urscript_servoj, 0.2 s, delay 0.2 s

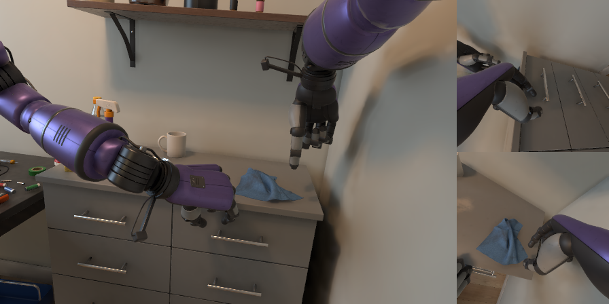R joints 71 -11 -86 40 62 -56 22, 858 181 287, -18 -11 -98, 82 54 -21, 23, tips 26 47 218, 36 117 220, 3 76 130, -17 70 116, -37 68 104. L joints 14 35 -66 104 -38 -63 47, 626 264 103, 46 44 -77, -84 49 -22, 21, tips 26 -47 217, 30 -115 220, 4 -73 126, -18 -70 115, -37 -68 105. Torso joints 728. Camera 152 -371 553, 60 75 -29, 79 -60 8
servoj([1.2377, -0.1926, -1.5067, 0.6991, 1.0871, -0.9860, 0.3915]) # right
rq_move(219) # right
set_thumb([0.026, 0.047, 0.218]) # right
set_index([0.036, 0.117, 0.220]) # right
set_middle([0.003, 0.076, 0.130]) # right
set_ring([-0.017, 0.070, 0.116]) # right
set_little([-0.037, 0.068, 0.104]) # right
servoj([0.2374, 0.6090, -1.1551, 1.8087, -0.6565, -1.0960, 0.8207]) # left
rq_move(223) # left
set_thumb([0.026, -0.047, 0.217]) # left
set_index([0.030, -0.115, 0.220]) # left
set_middle([0.004, -0.073, 0.126]) # left
set_ring([-0.018, -0.070, 0.115]) # left
set_little([-0.037, -0.068, 0.105]) # left
set_torso([0.728])

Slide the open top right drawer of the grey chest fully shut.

servoj([1.2380, -0.1966, -1.5059, 0.6915, 1.0887, -0.9853, 0.3872]) # right
rq_move(220) # right
set_index([0.035, 0.117, 0.220]) # right
set_middle([0.002, 0.077, 0.130]) # right
set_ring([-0.018, 0.070, 0.116]) # right
servoj([0.2375, 0.6058, -1.1480, 1.7983, -0.6657, -1.1073, 0.8270]) # left
rq_move(219) # left
set_index([0.021, -0.119, 0.220]) # left
set_middle([0.002, -0.076, 0.129]) # left
set_little([-0.037, -0.068, 0.104]) # left
